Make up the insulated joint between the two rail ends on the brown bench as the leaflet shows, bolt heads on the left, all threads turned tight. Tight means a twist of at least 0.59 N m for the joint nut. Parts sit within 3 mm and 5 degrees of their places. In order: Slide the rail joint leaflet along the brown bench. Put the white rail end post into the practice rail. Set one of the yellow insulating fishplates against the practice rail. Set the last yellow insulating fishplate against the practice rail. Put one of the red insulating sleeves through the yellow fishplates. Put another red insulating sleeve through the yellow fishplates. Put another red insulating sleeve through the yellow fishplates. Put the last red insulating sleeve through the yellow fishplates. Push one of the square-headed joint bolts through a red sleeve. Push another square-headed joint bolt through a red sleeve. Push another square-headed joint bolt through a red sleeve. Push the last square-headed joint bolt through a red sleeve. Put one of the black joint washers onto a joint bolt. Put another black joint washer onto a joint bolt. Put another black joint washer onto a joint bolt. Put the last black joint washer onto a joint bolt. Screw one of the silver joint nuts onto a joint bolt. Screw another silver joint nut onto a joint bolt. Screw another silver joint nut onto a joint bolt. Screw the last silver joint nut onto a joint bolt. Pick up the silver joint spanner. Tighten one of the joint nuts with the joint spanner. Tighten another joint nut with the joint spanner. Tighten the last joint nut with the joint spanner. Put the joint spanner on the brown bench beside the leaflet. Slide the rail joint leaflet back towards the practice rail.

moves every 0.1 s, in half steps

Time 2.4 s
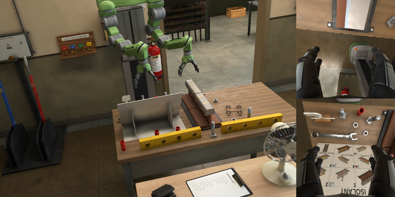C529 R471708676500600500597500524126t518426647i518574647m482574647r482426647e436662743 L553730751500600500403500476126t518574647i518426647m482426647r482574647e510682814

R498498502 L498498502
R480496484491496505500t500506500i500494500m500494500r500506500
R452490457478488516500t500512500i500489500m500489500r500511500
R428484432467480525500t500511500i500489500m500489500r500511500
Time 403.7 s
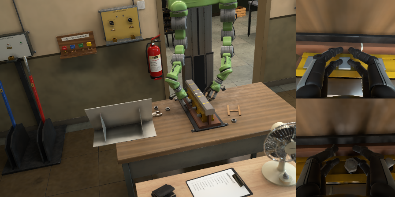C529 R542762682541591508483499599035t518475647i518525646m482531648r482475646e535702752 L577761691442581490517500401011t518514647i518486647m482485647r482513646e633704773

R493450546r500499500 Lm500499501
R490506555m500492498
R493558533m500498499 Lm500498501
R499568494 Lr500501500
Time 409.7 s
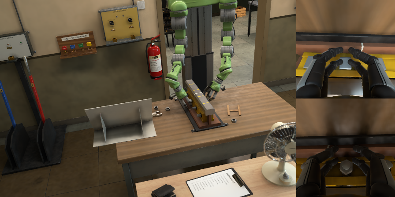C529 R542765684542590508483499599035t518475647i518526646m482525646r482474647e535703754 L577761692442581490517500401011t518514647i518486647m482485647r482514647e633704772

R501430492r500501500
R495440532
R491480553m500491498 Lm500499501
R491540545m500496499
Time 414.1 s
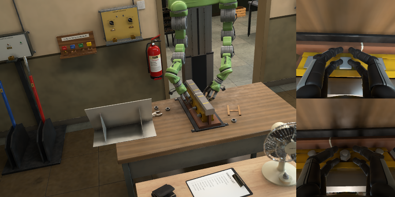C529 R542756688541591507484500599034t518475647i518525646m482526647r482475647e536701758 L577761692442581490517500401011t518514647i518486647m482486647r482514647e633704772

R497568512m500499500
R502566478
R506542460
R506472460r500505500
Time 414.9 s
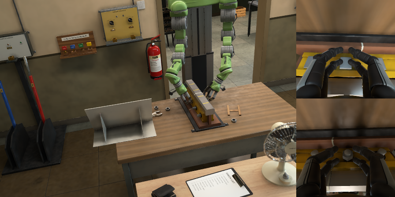C529 R542755685541591507484500599034t518475647i518525646m482526647r482475647e536700755 L577761692442581490517500401011t518514647i518486647m482486647r482515647e633704772

R485510509m500499500 Lm500499500
R490508501
R496504500
hold
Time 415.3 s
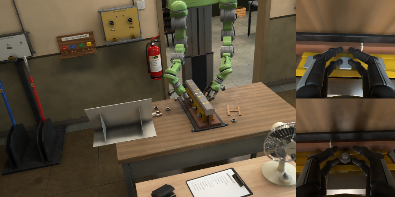C529 R540757686542591507483500599034t518475647i518525646m482525647r482474647e535701756 L577761692442581490517500401011t518514647i518486647m482485647r482514647e633704772

hold
Lm500501500
R504494502
R505490507 Lm500501501
R504490519
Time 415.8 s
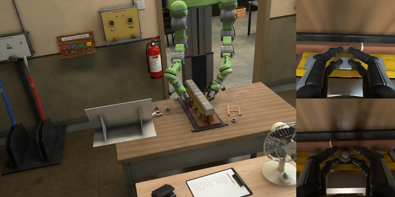C529 R541756686541591507484500599034t518475647i518525646m482525647r482474647e535701756 L577761692442581490517500401011t518514647i518486647m482485647r482514647e633704773

R499502530e506514525 Le498496496
R498538524 Lm500501500r500500499
R499570508r500501500 Lr500499500
R504566478 Lr500499500
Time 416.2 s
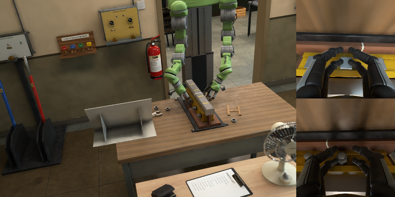C529 R541759688542590505484503599034t518475647i518525646m482525647r482469645e536704759 L577761692442581490517500401011t518514647i518486647m482487647r482515646e633704772

R508544461r500506501
R507466454 Lm500499500
R503432488r500502500
R495436526
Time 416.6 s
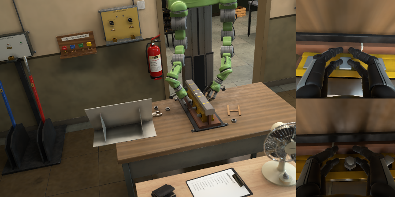C529 R543760683541591507483500599034t518475647i518525646m482533648r482475647e535702753 L577761692442581490517500401011t518514647i518486647m482485646r482513646e633704772

R491474553m500491498
R491534547 Lr500502501
R496568516m500499500 Lm500500501
R502564480
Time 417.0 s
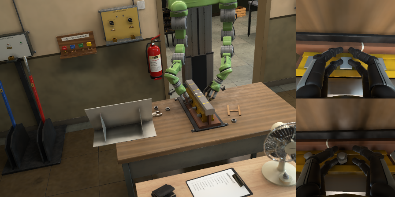C529 R542758688542591505484502599034t518475647i518525646m482525647r482472646e536704759 L577761692442581490517500402011t518514647i518486647m482486646r482514647e633704772

R508542459506498501500 Lr500501500
R505466454r500507499
R502432484r500502500
R497436512
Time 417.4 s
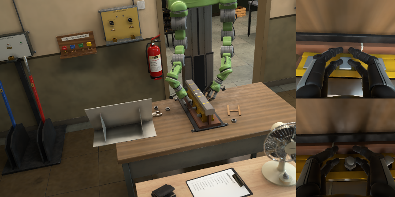C529 R542760682542591508483500599034t518475647i518525646m482534649r482475647e535702753 L577761692442581490517500401011t518514647i518486647m482486647r482514646e633704772

R491468527m500490497r500499500
R488502523
R485510509m500498500
R488508501m500500501
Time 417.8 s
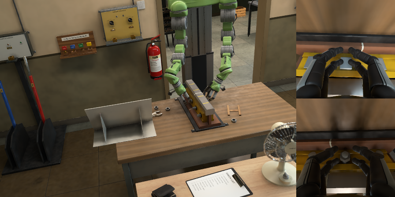C529 R541757686542591507483500599034t518475647i518525646m482525646r482475647e535702755 L577761692442581490517500401011t518514647i518486647m482487647r482515647e633704772

R494504501m500501501
hold
Lm500499500
hold
Lr500500501
R496496502t500497500i500503500m500503500r500497500 L498496500
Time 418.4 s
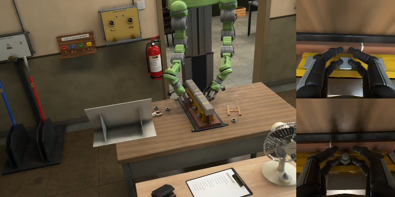C529 R540757686542591507483500599035t518475647i518525646m482525647r482474647e535702755 L577761692442581490517500401011t518514647i518486647m482486646r482514647e633704772

R476484500t500495500i500505500m500505500r500495500 L522492504m500499501
R452472501502502502500r500496500 L554486507500498500500
R429472509508508517500 L588480509506488497500
R418480518519516532500 L608474507513476491500m500501499r500500499
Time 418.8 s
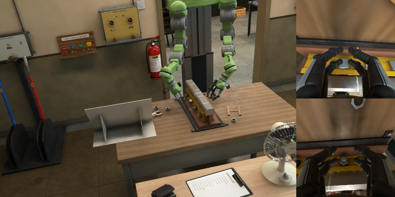C529 R531753686538592508485497599044t518470647i518530646m482530647r482470647e532699754 L586759692443582489520501402011t518514647i518486647m482485647r482515647e636704775

R423490522524522543500 L616472506520462486500
R434496521523524549500 L618472504522452484500
R442500518521524552500 L616472502522442482500
R444500518519524552500 L616470502522436482500
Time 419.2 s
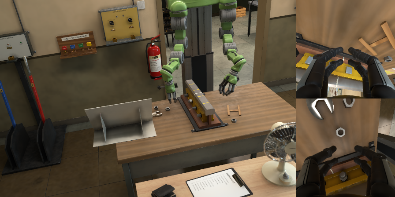C529 R514753690507598521508479597044t518470647i518530646m482530647r482470647e532696751 L613753693458589484555511418011t518514647i518486647m482486646r482514646e640701780

R446502519517524554500 L614470501522430482500
R448502519515524554500e513502491 L614472503520428482500
R448502519511524555500e515508495 L614472503516426482500
R448500519506522557500e514514497 L616472502512426483500
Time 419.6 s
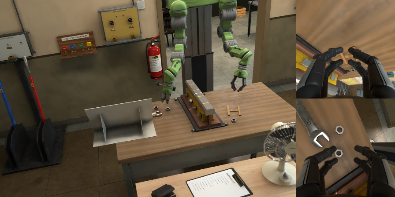C529 R503753694480593530530476592044t518470647i518530646m482530647r482470647e534697750 L633748693475595479586512450011t518514647i518486647m482486646r482514646e643697783

R446502521504522557500 L616472504508428485500
R440502520502520559500 L616470504504432484500
R429508523500518558500 L616470502501438486500
R425514525497516554500 L612474501499446490500
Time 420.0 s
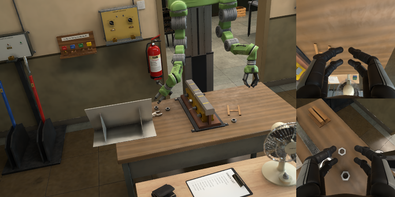C529 R488754698448576538552493585044t518470647i518530646m482530647r482470647e536702750 L660742693496597475600504500011t518514647i518486647m482486646r482514646e645694783

R444526520496510536500 L592476501497460492500
R469540513 L570482503499474494500
R489530505 L538490504498486496500
R498512502 L516496504
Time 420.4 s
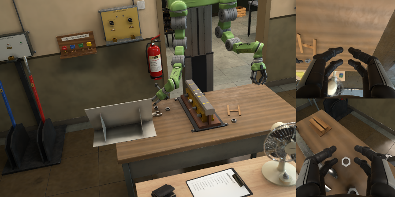C529 R481760700441571539555500584044t518470647i518530646m482530647r482470647e535705751 L672739693504597474599501517011t518514647i518486647m482486646r482514646e647693782

hold
hold
hold
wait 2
L502500500
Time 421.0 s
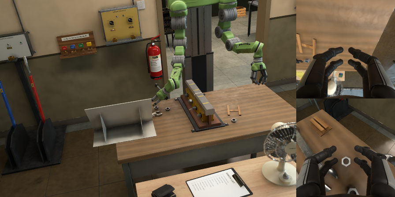C529 R481760700441571539555500584044t518470647i518530646m482530647r482470647e536705751 L672739693504596474599500517011t518514647i518486647m482486646r482514646e647693782

hold
hold
hold
R500514504
R499530506 L500500502
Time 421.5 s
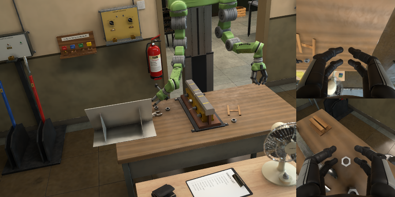C529 R481762701441571539555500584044t518470647i518530646m482530647r482470647e535705751 L673739693504596474599500517011t518514647i518486647m482486646r482514646e647693782

R499538506
R500534502
R500528502
R500522502
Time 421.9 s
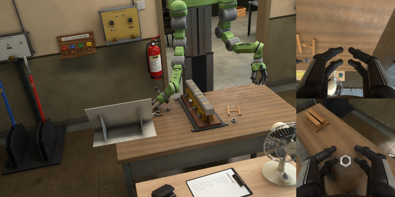C529 R481769701441571539555500584044t518470647i518530646m482530647r482470647e535706750 L672739693504596474599500517011t518514647i518486647m482486646r482514646e647693782

R500512502
hold
hold
hold
Rm500488500r500512501
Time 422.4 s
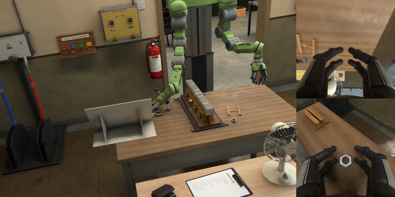C529 R481770701441571539555500584044t518470647i518530646m482530647r482470647e535706750 L672739693504596474599500517011t518514647i518486647m482486646r482514646e647693782

hold
Rm500488500r500512500
Rm500490499r500513498
Rm500487498r500515497
Rm500486497
Rm500485497
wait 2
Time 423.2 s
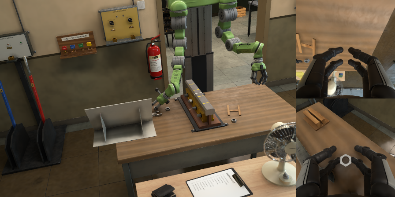C529 R481769701441571538555500584044t518470647i518530646m482520649r482479649e535706750 L673739693504596474599500517011t518514647i518486647m482486646r482514646e647693782

R500482504m500486496
R500464502
R500454500
R500460502
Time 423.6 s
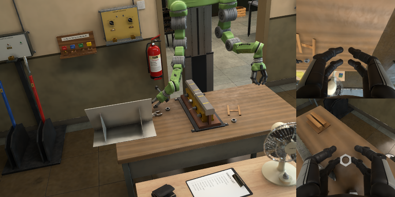C529 R481764701441571538554500584044t518470647i518530646m482520649r482479649e535706751 L672739693504597474599500517011t518514647i518486647m482486646r482514646e647693782

R500474502
hold
hold
hold
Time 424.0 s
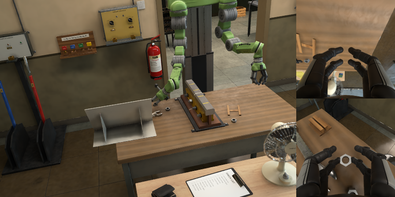C529 R481761701441571538555500584044t518470647i518530646m482520649r482479649e535705751 L672739693504596474599500517011t518514647i518486647m482486646r482514646e647693782

hold
B499500500
B490500500
B476501500
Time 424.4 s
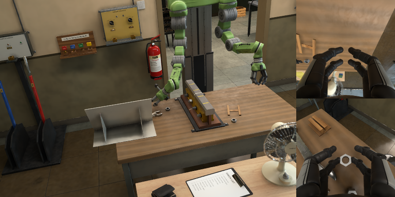C529 R481761702441571539555500584044t518470647i518530646m482520649r482479649e535705752 L672740694504597475599500517011t518514647i518486647m482486646r482514646e647693783

B464501500
B463501500
B473500500
hold
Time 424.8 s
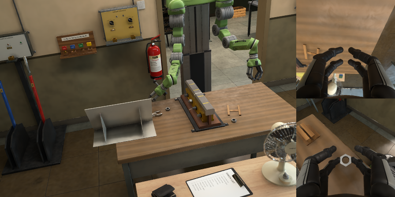C529 R478760718441571538555501584044t518470647i518530646m482520649r482479649e533705766 L670737711504596473599500517011t518514647i518486647m482486646r482514646e645693797

hold
hold
L503508486
hold
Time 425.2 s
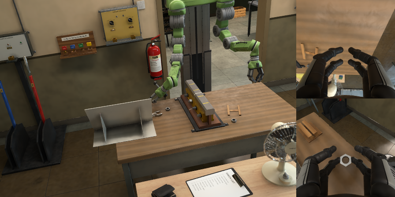C529 R479762713441570539555499584044t518470647i518530646m482520649r482479649e533705765 L671740705504597475599500517011t518514647i518486647m482486646r482514646e645693796

hold
hold
hold
hold
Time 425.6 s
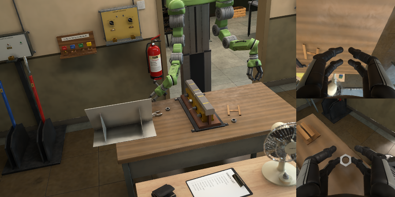C529 R479761716441571538555500584044t518470647i518530646m482520649r482479649e533705766 L670739709504596474599500517011t518514647i518486647m482486646r482514646e645693797

hold
R519498496503498486500 L474508501502508502500
R534494497503496470500 L445510511502518502500
R544492498504492456500 L416516518502532504500
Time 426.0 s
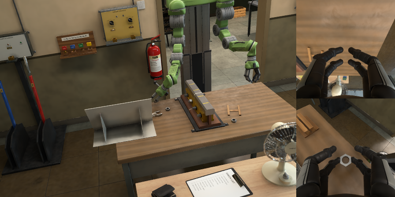C529 R484761714450577539552492585044t518470647i518530646m482520649r482479649e533704765 L663741708501597475600501508011t518514647i518486647m482486646r482514646e644694798

R544492498505490446500 L400518518501544508500
R543492496504488442500 L392524515501552510500
R541494492500488442500 L392526513499558512500
R539496494498488441500 L392526511497564514500
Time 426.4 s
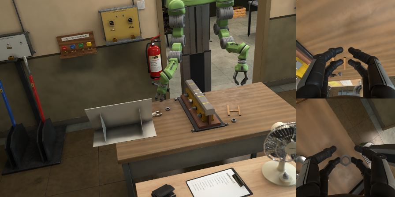C529 R493760713479591537537472589044t518470647i518530646m482520649r482479649e530700764 L640746711486596477595507471011t518514647i518486647m482486646r482514646e641696801

R537494494496486441500 L392524513494568516500
R535494495492486443500 L392524515490568515500
R534496497490486443500 L392524515486568517500
R534496499486484442500 L392524515484566518500
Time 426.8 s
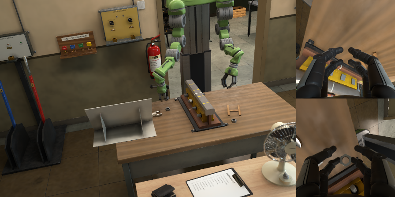C529 R501760712513594532515466593044t518470647i518530646m482520649r482479649e525695762 L618751714466593482570512430011t518514647i518486647m482486646r482514646e639699802

R536496498484484444500 L392524513482564518500
R537496496481486446500 L392524513480560518500
R539496496479488446500 L392524513478556518500
R541498496475488447500 L392524513478550518500
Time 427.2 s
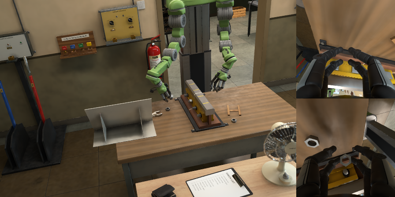C529 R510760711545587523494477597044t518470647i518530646m482520649r482479649e520693763 L595756716450586488535507407011t518514647i518486647m482486646r482514646e637702801

R547500497473488449500 L394524513480542516500
R559502498473490451500 L400522510485528513500
R568504499474494457500 L415518506489516507500
R570510503484496474500 L440510500494508503500
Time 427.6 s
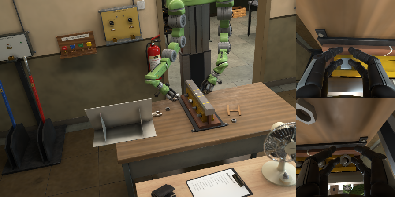C529 R522760709568572512484499599044t518470647i518530646m482520649r482479649e519695765 L575761718443581490517500401011t518514647i518486647m482486646r482514646e634705799

R561514508493498489500 L464506498
R538510506498500498500 L484502498500500502500
R516504506
R502498502 Lr500500501
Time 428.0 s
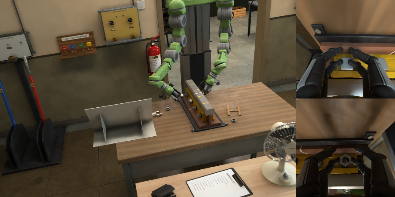C529 R529762710570571512484500599044t518470647i518530646m482520649r482479649e522698768 L572761718442581490516500401011t518514647i518486647m482486646r482514646e632705797

Lm500500501
hold
Lm500499501
hold
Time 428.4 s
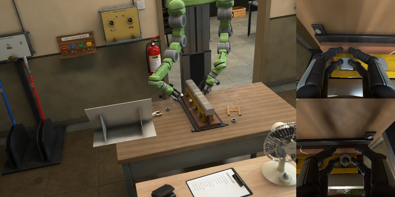C529 R529762710570571512484500599044t518470647i518530646m482520649r482479649e522698768 L572761718442581490516500401011t518514647i518486647m482487647r482514646e632705797

hold
hold
Lr500501501
hold
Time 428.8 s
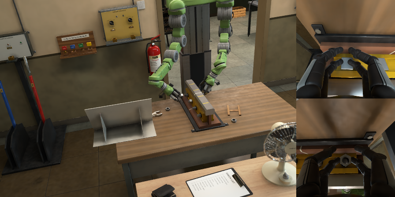C529 R529762710570571512484500599044t518470647i518530646m482520649r482479649e522698768 L572761718442581490516500401011t518514647i518486647m482487647r482514646e632705797

hold
R508498499
R514498497500498500500
R518498500
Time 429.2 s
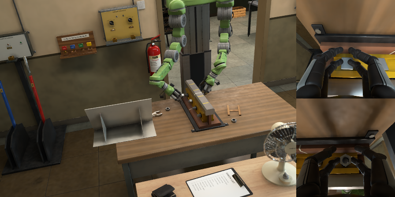C529 R531762710570571512483500599044t518470647i518530646m482520649r482479649e523698768 L573761718442581490516500401011t518514647i518486647m482486647r482514646e632705797

R518498502500498500500
R518498502 Lm500498500
R518498504
R516498504
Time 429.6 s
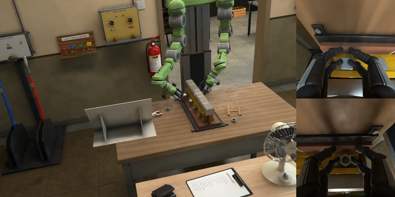C529 R534762710569571513482500598044t518470647i518530646m482520649r482479649e525699769 L572761717442581490516500401011t518514647i518486647m482486646r482513646e632705797

R514498505 Lr500502501
R510500505500500498500 Lm500499501
R504500502 Lm500500501
Lm500501500
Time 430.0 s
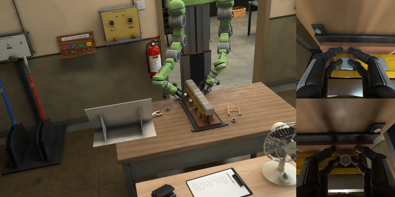C529 R536762710570570513482500598044t518470647i518530646m482520649r482479649e526699769 L572761718442581490516500401011t518514647i518486647m482485647r482514646e632706797

hold
hold
hold
Lr500502502
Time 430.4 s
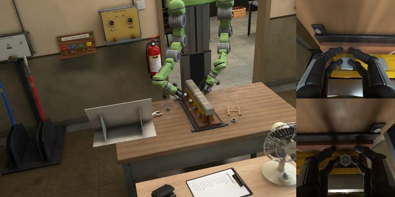C529 R536762710570570513482500598044t518470647i518530646m482520649r482479649e525699769 L572761718442581490516500401011t518514647i518486647m482485647r482514646e632706797

hold
Lr500503502
Rm500491498r500509498
Rm500498500r500502500
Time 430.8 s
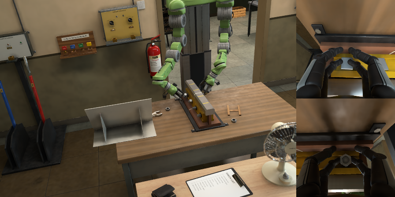C529 R536762710570570513482500598044t518470647i518530646m482521649r482479649e525699769 L573761718442581490516500401011t518514647i518486647m482485647r482513647e632706797

Rt500499500i500501500m500501500r500499500
Rt500498500i500502500m500501500r500499500
Rt500497500i500503500m500502499r500498499
Rt500497500i500503500m500502499r500497499
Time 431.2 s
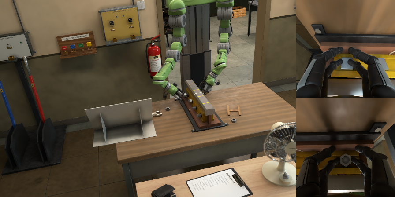C529 R536762710570570513482500598049t518467647i518532646m482523649r482477649e526699769 L573761718442581490516500401011t518514647i518486647m482485647r482514647e632706797

Rt500495500i500505500m500506499r500494499
Rt500498500i500503500m500508498r500492498 Lr500504501
Rt500501500i500501500m500509498r500492498
Rt500503500i500498500m500505498
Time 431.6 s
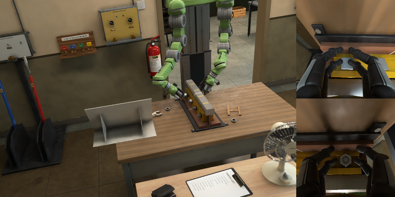C529 R536762710570570513482500598053t518466647i518535646m482531647r482469647e526699769 L572761718442581490516500401011t518514647i518486647m482485647r482514646e632706797

R500494502499500506500t500503500i500496500r500498499
R504482502495500526500t500502500
R508470503492500541500
R510464505491500547500
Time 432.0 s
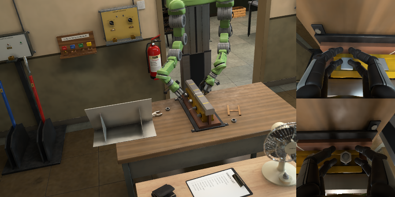C529 R536758710555583510482500598048t518468647i518532646m482532646r482468646e530699774 L572761718442581490516500401011t518514647i518486647m482485647r482514646e632706797

R508470505494502542500 Lr500504502
R504482502496502524500
R500494500499500508500
L494498497
